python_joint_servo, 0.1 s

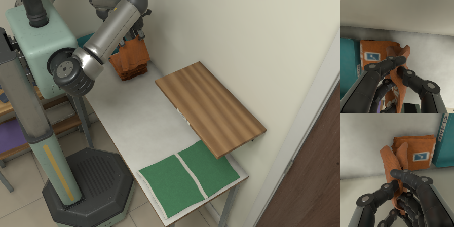R joints 114 -14 -106 101 -68 3 116, 416 161 1032, 27 7 -96, -1 100 7, 1, tips 0 -4 143, 23 -3 144, 0 14 148, -23 3 146. L joints 118 29 -122 114 -67 6 -99, 518 162 1030, 15 6 -99, 2 -100 -6, 4, tips 0 7 144, 23 6 143, 0 -14 147, -23 0 146. Torso joints 795. Base. Camera -76 -1093 2130, 33 53 -78, 85 -52 1
right.servo_j([1.987, -0.252, -1.843, 1.760, -1.185, 0.044, 2.023])
right.gripper.move(0.001)
right.move_thumb(0.000, -0.004, 0.143)
right.move_index(0.023, -0.003, 0.144)
right.move_middle(0.000, 0.014, 0.148)
right.move_ring(-0.023, 0.003, 0.146)
left.servo_j([2.059, 0.510, -2.128, 1.981, -1.162, 0.106, -1.722])
left.gripper.move(0.004)
left.move_thumb(0.000, 0.007, 0.144)
left.move_index(0.023, 0.006, 0.143)
left.move_middle(0.000, -0.014, 0.147)
left.move_ring(-0.023, 0.000, 0.146)
torso.move(0.795)
base.move(0.000, 0.000, 0.000)

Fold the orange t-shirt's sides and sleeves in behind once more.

right.servo_j([1.959, -0.273, -1.869, 1.745, -1.176, 0.019, 2.023])
right.gripper.move(0.000)
right.move_thumb(0.000, 0.005, 0.138)
right.move_middle(0.000, 0.003, 0.144)
right.move_ring(-0.023, -0.001, 0.144)
left.servo_j([2.025, 0.517, -2.142, 1.977, -1.139, 0.067, -1.732])
left.gripper.move(0.000)
left.move_thumb(0.000, -0.002, 0.139)
left.move_index(0.023, 0.007, 0.143)
left.move_middle(0.000, -0.004, 0.144)
left.move_ring(-0.023, 0.003, 0.144)
